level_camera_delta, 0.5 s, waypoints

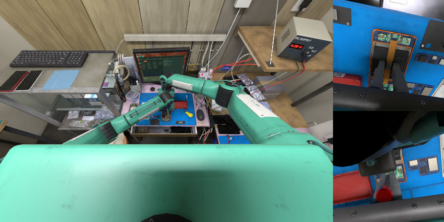R -2 709 475, -2 97 -25, -100 -1 3, 6. L -3 743 410, -1 100 9, -100 -1 0, 16. Base. Head 0 60. Camera 766, 0 87 50, 100 0 0

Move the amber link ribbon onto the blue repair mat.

R500501500500500500494 L500501501500500500489 B500500500
